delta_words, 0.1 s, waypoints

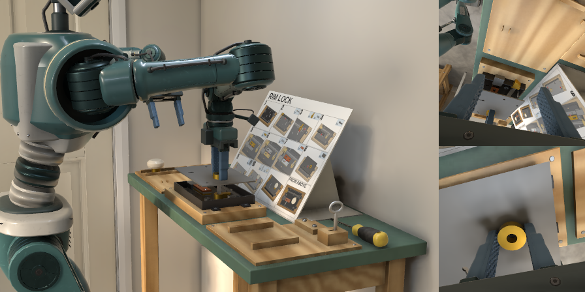R 2 388 1599, 0 100 1, 39 1 -92, 34. L -144 308 1889, 24 88 -41, 86 1 51, 69. Base. Camera 477, 0 20 98, 100 0 0

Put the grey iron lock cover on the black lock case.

R left 1 down 10 away 2 tipaway 1 close 10 L right 0 tipaway 0 B500500500
